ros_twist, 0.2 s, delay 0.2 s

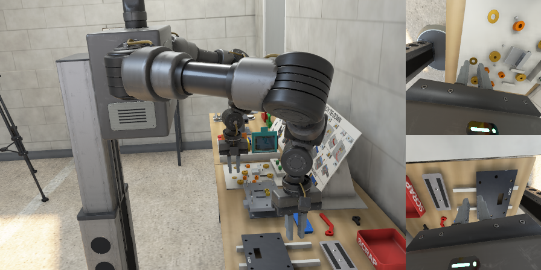R 438 -279 95, 0 0 -100, -98 -19 0, 19. L 329 261 37, 0 0 -100, 100 0 0, 19. Base. Camera 232 -1069 637, -1 95 -32, 100 -1 -6

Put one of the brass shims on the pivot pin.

right_twist: {linear: {x: 0.000, y: 0.000, z: 0.000}, angular: {x: 0.00, y: 0.00, z: 0.00}}
right_gripper: {position: 0.019}
left_twist: {linear: {x: -0.002, y: 0.007, z: -0.024}, angular: {x: 0.00, y: 0.00, z: 0.00}}
left_gripper: {position: 0.028}
cmd_vel: {linear: {x: 0.000, y: 0.000}, angular: {z: 0.00}}
